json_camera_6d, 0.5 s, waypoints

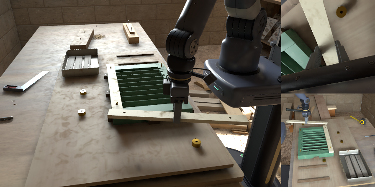R 110 66 754, 0 88 48, -9 48 -87, 35. Base. Camera 520, 0 -88 -48
{"arm": {"position": [0.110, 0.066, 0.754], "rotation": [0.996, 0.039, -0.081, -0.090, 0.481, -0.872], "gripper": 0.035}, "base": [0.000, 0.000, 0.000]}

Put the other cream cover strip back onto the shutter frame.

{"arm": {"position": [0.109, -0.018, 0.822], "rotation": [0.819, 0.276, -0.504, -0.574, 0.401, -0.714], "gripper": 0.000}, "base": [0.000, 0.000, 0.001]}
